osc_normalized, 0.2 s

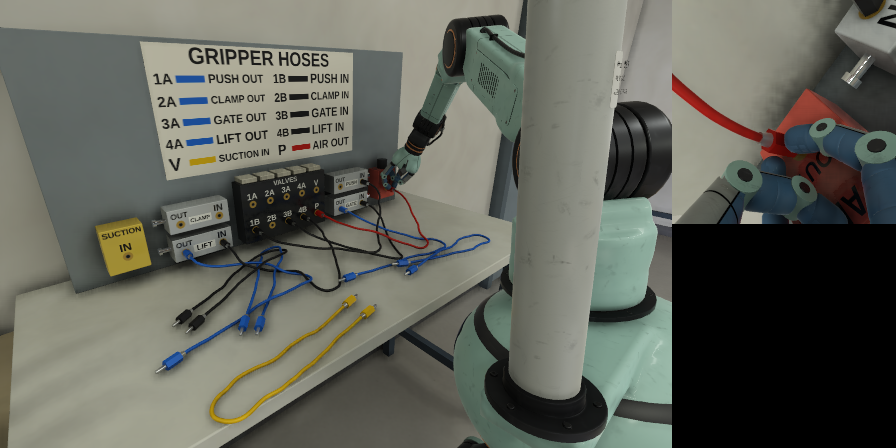R 614 -383 84, 49 5 -87, 87 6 49, 21, tips 0 28 100, 15 1 139, -13 -1 140. Base. Camera -160 485 413, 72 -58 -37, -63 -77 -1

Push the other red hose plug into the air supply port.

[0.000, 0.000, 0.000, 0.000, 0.000, 0.000, 0.53, 0.000, 0.000, 0.000, 0.017, 0.025, -0.003, -0.019, 0.027, 0.002, 0.000, 0.000, 0.000]
